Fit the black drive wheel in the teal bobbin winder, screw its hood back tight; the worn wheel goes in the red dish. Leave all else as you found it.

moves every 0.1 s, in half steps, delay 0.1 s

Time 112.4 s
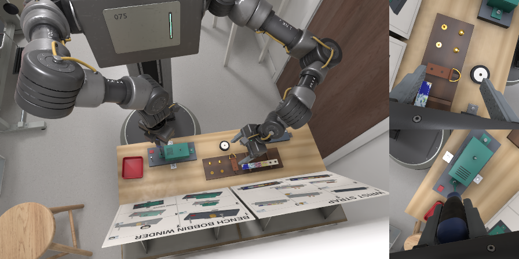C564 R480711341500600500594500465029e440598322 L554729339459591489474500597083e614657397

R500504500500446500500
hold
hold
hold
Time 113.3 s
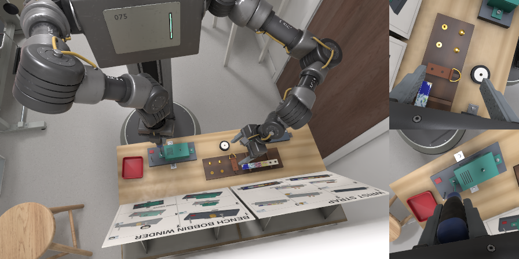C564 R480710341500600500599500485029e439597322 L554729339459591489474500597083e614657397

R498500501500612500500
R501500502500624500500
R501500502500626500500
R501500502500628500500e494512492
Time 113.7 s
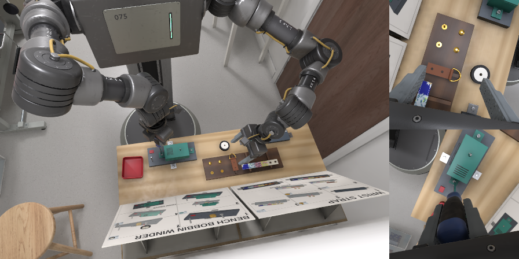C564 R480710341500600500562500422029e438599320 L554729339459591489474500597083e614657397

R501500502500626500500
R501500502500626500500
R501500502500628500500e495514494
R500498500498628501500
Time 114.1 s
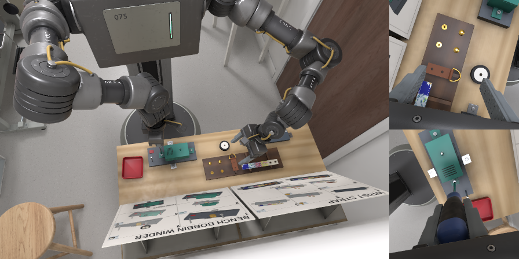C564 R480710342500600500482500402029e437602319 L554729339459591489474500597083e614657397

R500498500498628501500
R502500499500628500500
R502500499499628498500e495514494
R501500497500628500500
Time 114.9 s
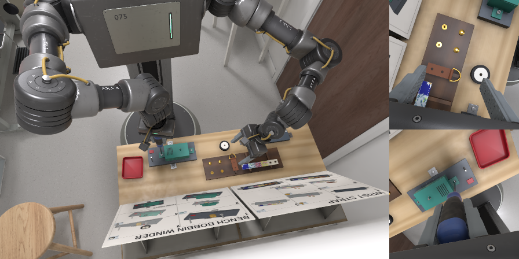C564 R480710341500600500405500532029e435608316 L554729339459591489474500597083e614657397

R499500498500628500500e496514495
R497498499500630500500
R497500499500624500500
R498500501500608500500
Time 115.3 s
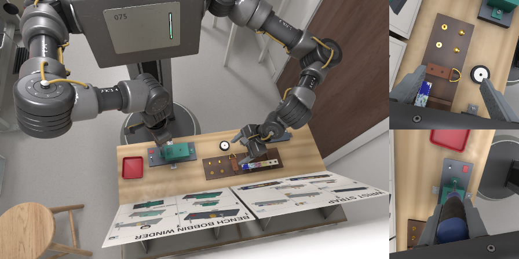C564 R480709341500600500463500593029e433611315 L554729339459591489474500597083e614657397

R500502500500586500500
R500508500500550500500
R500514500500516500500e504508500
R500512500500476500500e505500502
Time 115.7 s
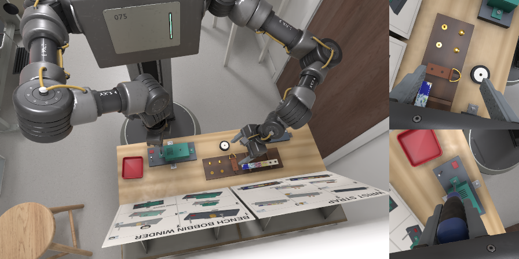C564 R480711341500600500512500599029e433614314 L554729339459591489474500597083e614657397

R500506500500442500500e506492504
R500504500500408500500
R500504500500386500500
R500504500500374500500
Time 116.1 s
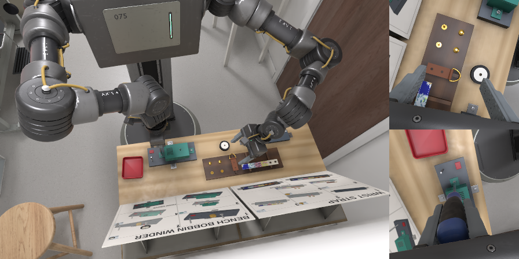C564 R480711341500600500469500595029e434612315 L554729339459591489474500597083e614657397

R499504503500370500500e511482508
R499504503500370500500
R499504503500370500500
R498504501500370500500
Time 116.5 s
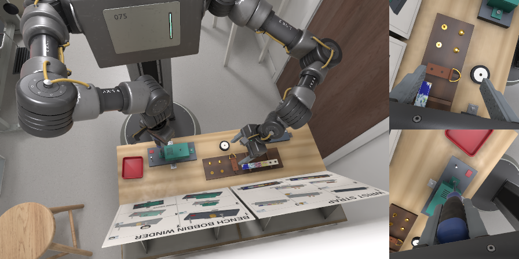C564 R480711341500600500408500540029e435608316 L554729339459591489474500597083e614657397

R498504501500370500500e508486507
R498504501500372500500
R498504501500370500500
R497504499500370500500e511486508
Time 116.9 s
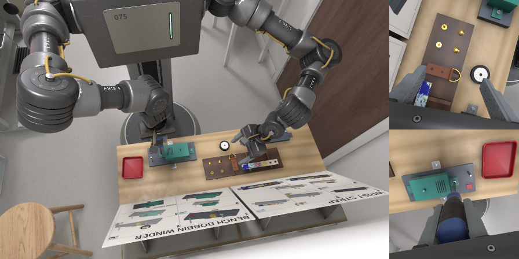C564 R480711341500600500410500457029e436606318 L554729339459591489474500597083e614657397

R497504499500370500500
R497504499500372500500
R497504499500370500500e509484509
R497504499500370500500
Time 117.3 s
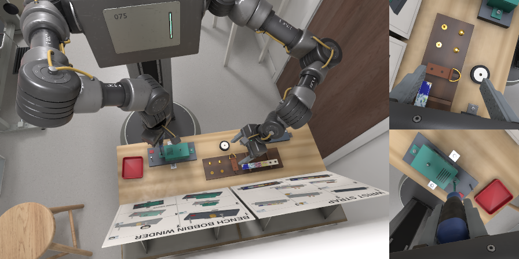C564 R480711341500600500473500404029e437603319 L554729339459591489474500597083e614657397

R497504499500368500500
R499504498498370501500
R499504498500370500500e511486510
R499504498500372500500
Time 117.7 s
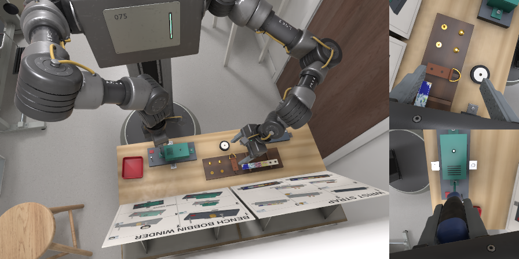C564 R480711341499600500556500417029e439600321 L554729339459591489474500597083e614657397

R499504498500374500500
R499504498500390500500e511488510
R499504498500412500500
R500504500500446500500
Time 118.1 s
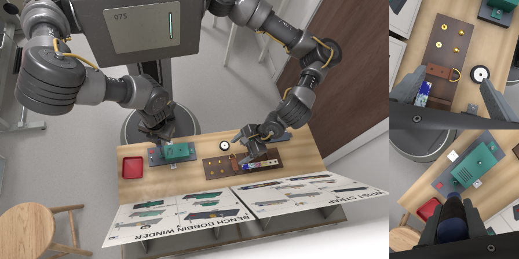C564 R480711341500600500598501480029e441597323 L554729339459591489474500597083e614657397

hold
hold
hold
R498496501
R498488501499504498500
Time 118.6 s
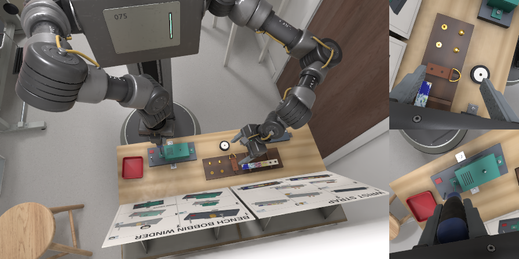C564 R480711341499600500600501496029e441596323 L554729339459591489474500597083e614657397

R500488500500528500500
R500492500500558500500
R499498503500590500500
R498500501500612500500e492510493
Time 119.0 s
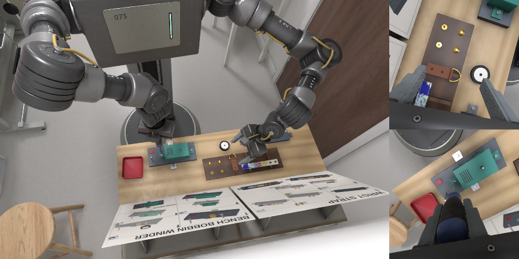C564 R480709341500600500596500471029e440596322 L554729339459591489474500597083e614657397

R498500501500624500500
R500500500500626500500
R502498504499626498500e494514492
R501500502500628500500
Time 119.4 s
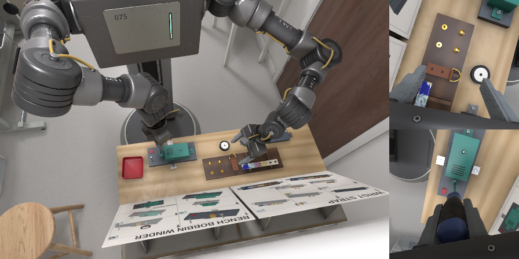C564 R480709341500600500544500410029e438599320 L554729339459591489474500597083e614657397

R501500502500628500500
R500500500500628500500e495514494
R502500499498626501500
R502498499498626501500
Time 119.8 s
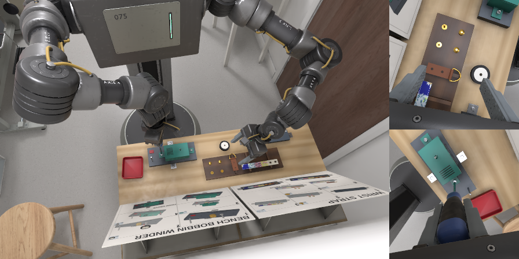C564 R480709341500600500461500408029e437602319 L554729339459591489474500597083e614657397

R501500502500628500500e497514495
R500500500500628500500
R499500498500628500500
R501500497500626500500
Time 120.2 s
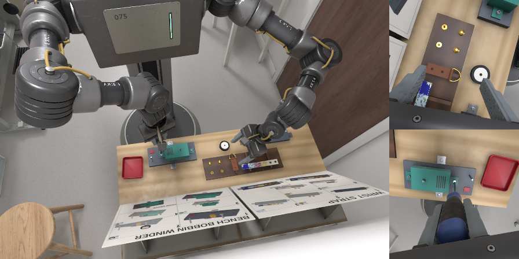C564 R480709341500600500405500469029e436605318 L554729339459591489474500597083e614657397

R502500499500628500500e495514494
R500500500500626500500
R499498498498628501500
R499498498500628500500e493512495
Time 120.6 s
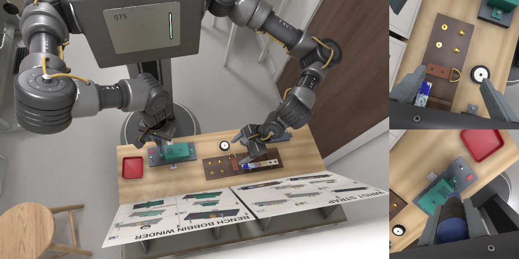C564 R480709341500600500414500551029e434608316 L554729339459591489474500597083e614657397

R499500498500628500500
R497500499500624500500
R498500501500610500500
R498500501500588500500e496508497
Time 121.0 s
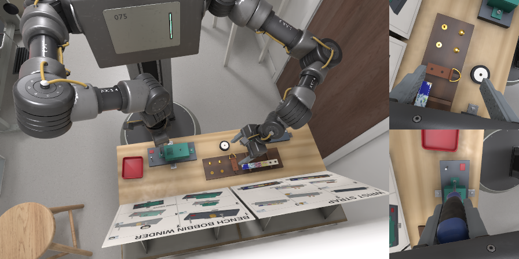C564 R480709341500600500481500598029e433611315 L554729339459591489474500597083e614657397

R500508500500552500500
R500514500500516500500
R500514500500474500500
R500506500500442500500
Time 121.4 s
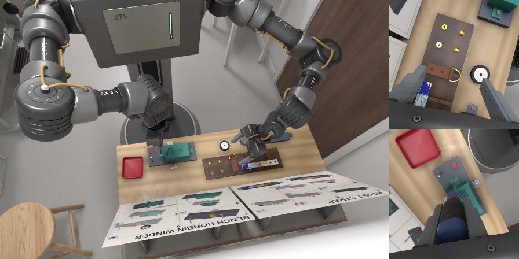C564 R480711341500600500510500599029e433612315 L554729339459591489474500597083e614657397

R500504500500408500500
R501504502500386500500e510486506
R499504503500372500500
R499504503500372500500
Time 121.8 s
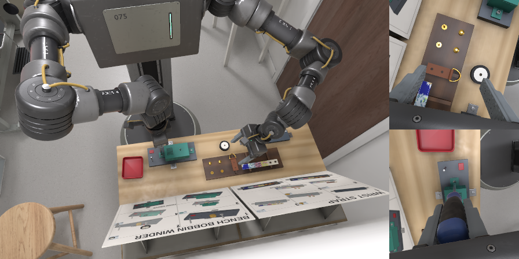C564 R480711341500600500450500587029e435610316 L554729339459591489474500597083e614657397

R498504501500372500500e511486508
R498504501500370500500
R498504501500370500500
R498504501500370500500e508486507
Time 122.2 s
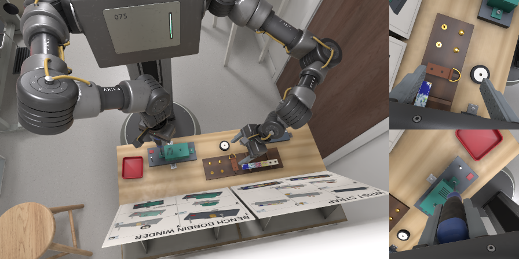C564 R480711341500600500402500519029e436607317 L554729339459591489474500597083e614657397

R497504499500370500500
R497504499500370500500
R497504499500372500500e511484510
R497504499500370500500
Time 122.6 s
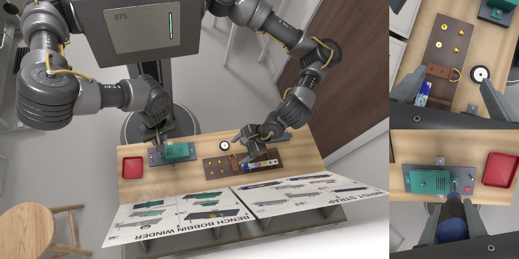C564 R480711341500600500421500439029e437604318 L554729339459591489474500597083e614657397

R497504499498370501500
R498504501498372501500
R499504498500370500500e511488510
R499504498500370500500
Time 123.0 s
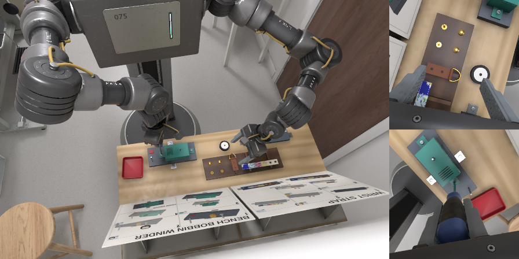C564 R480711341500600500506500400029e438601320 L554729339459591489474500597083e614657397

R499504498500372500500
R497504499499372498500e512486512
R499504498500372500500
R499504498500374500500
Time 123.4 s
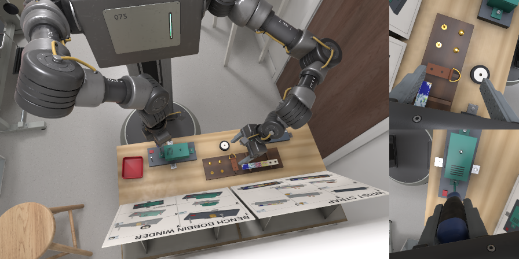C564 R480711341500600500572500431029e440597322 L554729339459591489474500597083e614657397

R499504498500388500500
R499504498500412500500
R499504498500448500500
hold
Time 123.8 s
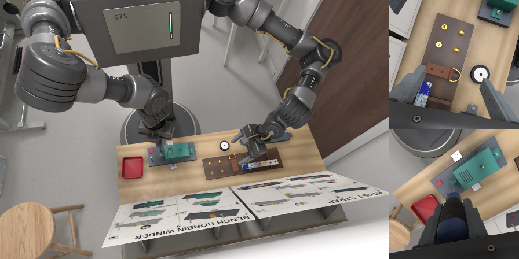C564 R480711341500600500600500491029e441596323 L554729339459591489474500597083e614657397

R500504500500494500500
hold
hold
R498496501
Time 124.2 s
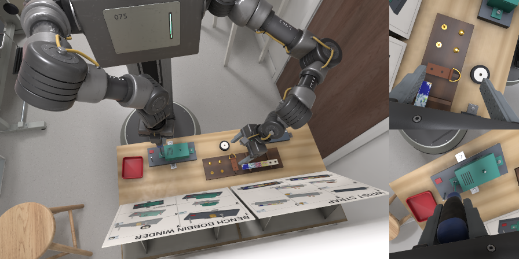C564 R480711341499600500600501496029e441596323 L554729339459591489474500597083e614657397

R498488501499504498500
R500488500500528500500
R500492500500558500500e495498498
R498498501500590500500e496506495
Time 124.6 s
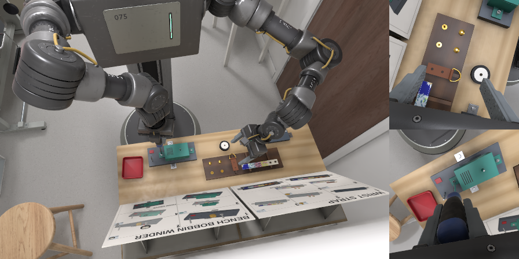C564 R480709341500600500599500485029e440595323 L554729339459591489474500597083e614657397

R498500501500612500500
R499500503500624500500
R501500502500626500500e494512492
R501500502500628500500
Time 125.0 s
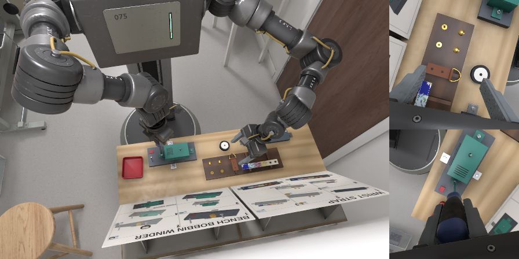C564 R480709341500600500562500421029e439598321 L554729339459591489474500597083e614657397

R501500502500626500500
R500500500498626501500e497512495
R502498499498628501500
R500500500498628501500
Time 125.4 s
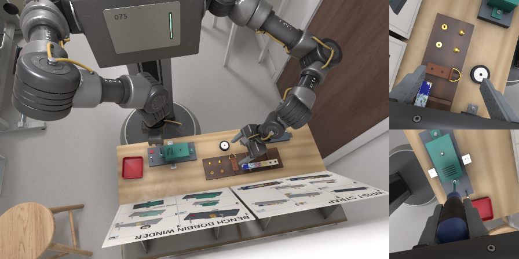C564 R480709341500600500482500402029e438600320 L554729339459591489474500597083e614657397

R501500502499628498500
R500500500499628498500e495516494
R500500500500626500500
R502498499500628500500
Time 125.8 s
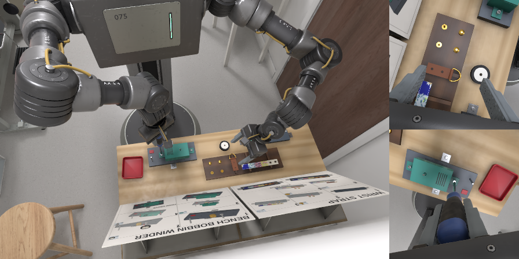C564 R480709341500600500414500449029e436603318 L554729339459591489474500597083e614657397

R502498499500628500500e495512494
R501500497500628500500
R499500498500626500500
R499500498500628500500e496514495
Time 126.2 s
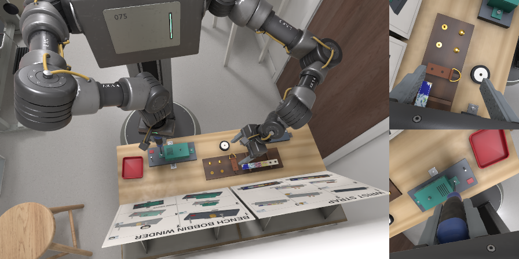C564 R480709341500600500405500532029e435607317 L554729339459591489474500597083e614657397

R499498498500626500500
R498500501500628500500
R498500501500626500500e496512495
R497500499500608500500
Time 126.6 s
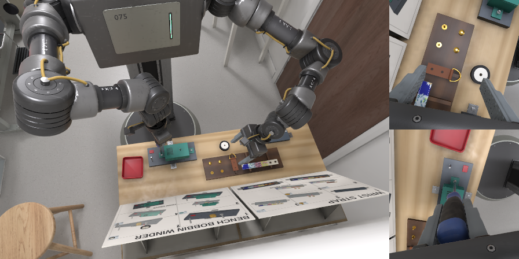C564 R480709341500600500462500593029e434609316 L554729339459591489474500597083e614657397

R499500498500586500500
R500508500500550500500
R500516500500518500500
R501514502500476500500
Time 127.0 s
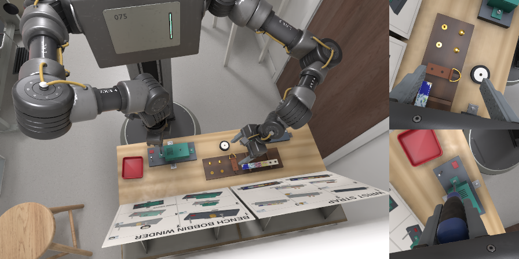C564 R480710341500600500511500599029e434611315 L554729339459591489474500597083e614657397

R500506500500442500500
R500504500500408500500
R498504501500386500500e507486505
R498504501500374500500
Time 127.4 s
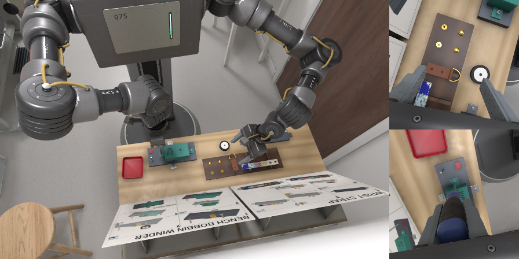C564 R480711341500600500470500595029e434610315 L554729339459591489474500597083e614657397

R499504503500370500500
R498504501500370500500e511484510
R498504501498370501500
R498504501500370500500
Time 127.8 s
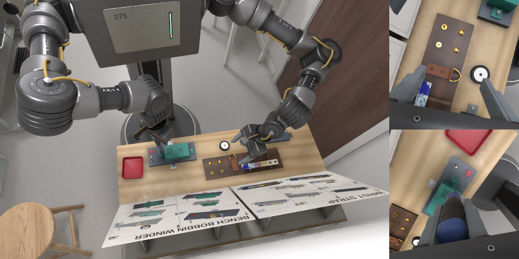C564 R480711341500600500408500540029e435607317 L554729339459591489474500597083e614657397

R498504501498370501500
R497504499500370500500e511486510
R497504499500370500500
R497504499500370500500
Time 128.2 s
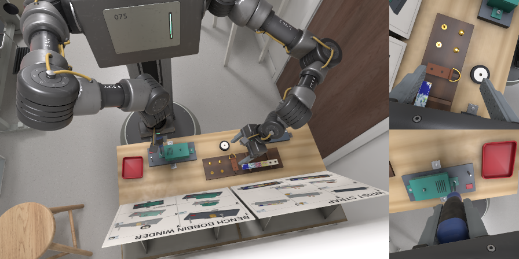C564 R480711341500600501410500457029e437604318 L554729339459591489474500597083e614657397

R498504501498370501500
R499504498498370501500e514486511
R499504498500370500500
R499504498500372500500
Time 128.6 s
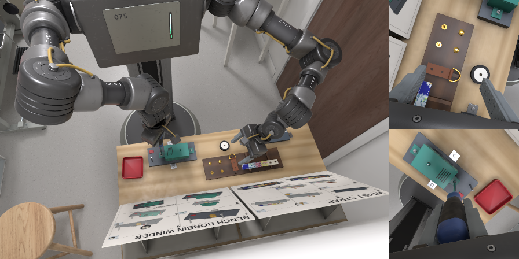C564 R480711341500600500474500403029e438601320 L554729339459591489474500597083e614657397

R499504498500372500500e511486510
R499504498500370500500
R499504498500370500500
R499504498499370498500e512486512
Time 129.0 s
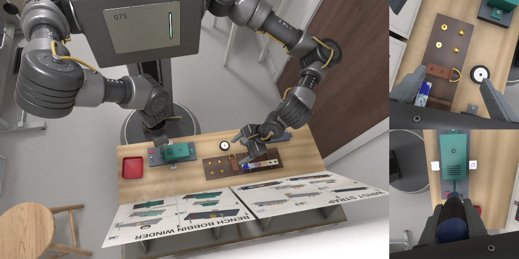C564 R480711341499600500556501417029e440598322 L554729339459591489474500597083e614657397

R499504498500374500500
R500504500500390500500
R500504500500412500500
R500504500500446500500
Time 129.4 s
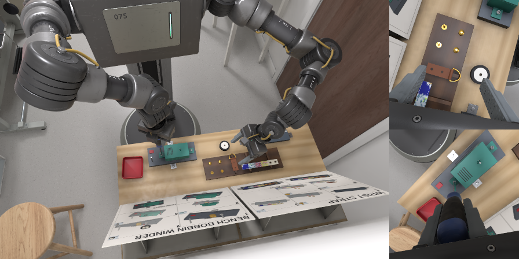C564 R480711341499600500598501480029e442595324 L554729339459591489474500597083e614657397

hold
hold
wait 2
R500496500
R498488501500504500500
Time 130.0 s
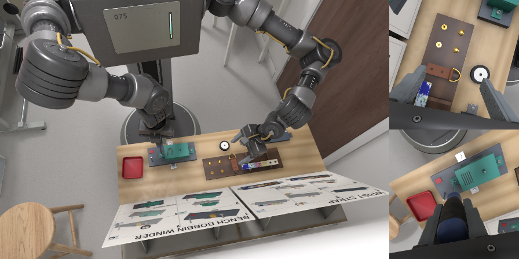C564 R480711341499600500600501496029e442595324 L554729339459591489474500597083e614657397

R498488501500528500500
R498492501499558498500e493496499
R498498501499592498500e493504495
R500500500500612500500
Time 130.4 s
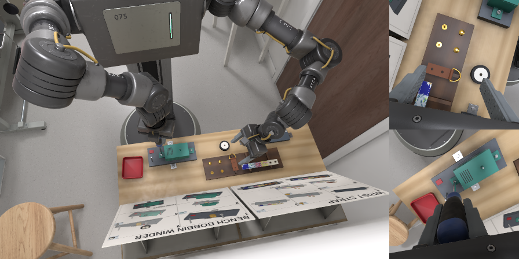C564 R480709341500600500596500471029e440594324 L554729339459591489474500597083e614657397

R501500502500624500500
R501500502500626500500e494514492
R499498503500628500500
R499500503500626500500
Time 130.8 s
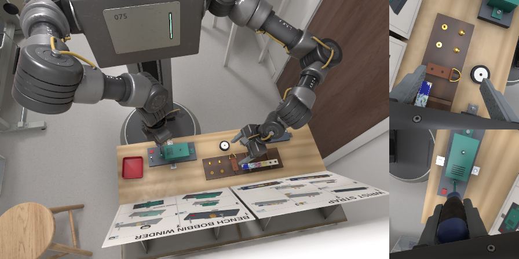C564 R480709341500600500544500410029e439597322 L554729339459591489474500597083e614657397

R501500502500626500500e494514492
R500500500500628500500
R502498499500626500500
R501500502498628501500e497514493
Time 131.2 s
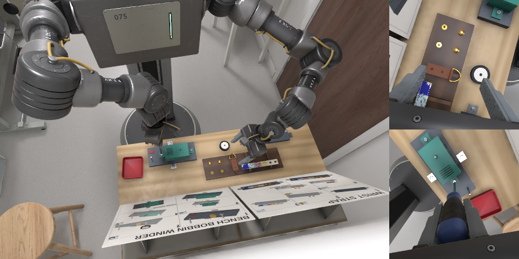C564 R480709341500600500461500408029e437600320 L554729339459591489474500597083e614657397

R503500501498626501500
R502500499498628501500e497512495
R501500497500628500500
R500500500500628500500e492512493
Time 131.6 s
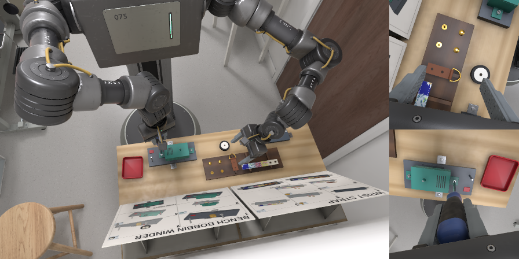C564 R480709341499600500405499469029e436603318 L554729339459591489474500597083e614657397

R499500498500628500500
R499498498500626500500
R502498499500626500500e495514494
R500500500498628501500
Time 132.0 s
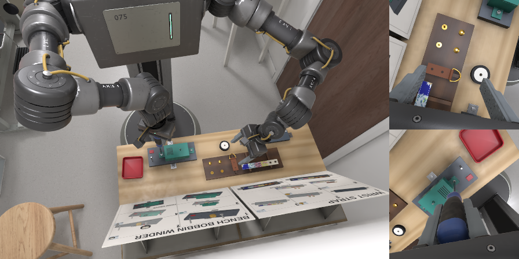C564 R480709341500600500414500551029e435606317 L554729339459591489474500597083e614657397

R499500498498628501500
R499500498500624500500e493514495
R497500499500608500500
R498500501500586500500
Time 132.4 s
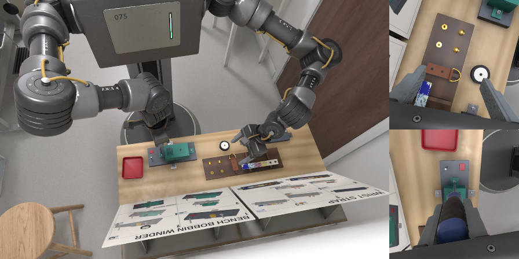C564 R480709341500600500481500598029e434609316 L554729339459591489474500597083e614657397

R498508501500552500500
R500516500500518500500
R500514500500476500500
R500506500500442500500e506492504
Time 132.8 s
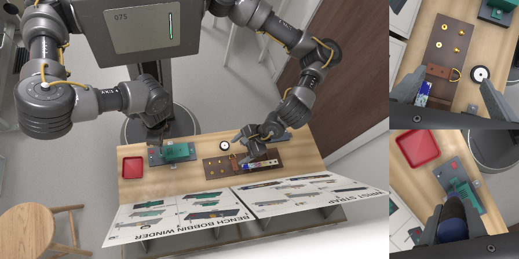C564 R480711341500600500510500599029e434611315 L554729339459591489474500597083e614657397

R500504500500408500500
R501504502500386500500
R499504503500374500500
R498504501500370500500e508484507
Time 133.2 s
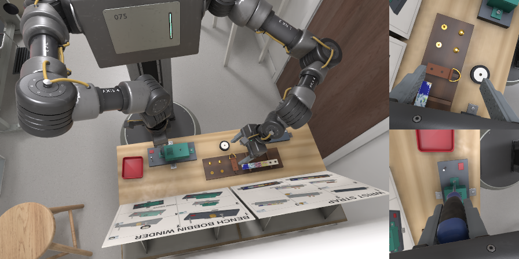C564 R480711341500600500451500587029e435609316 L554729339459591489474500597083e614657397

R498504501500370500500
R498504501500370500500
R499504503500372500500e511486508
R498504501500370500500
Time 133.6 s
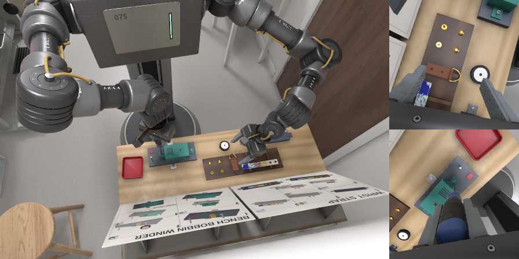C564 R480711341500600500402500520029e436606318 L554729339459591489474500597083e614657397

R498504501500370500500
R498504501500370500500e511486508
R498504501500372500500
R496504500500372500500
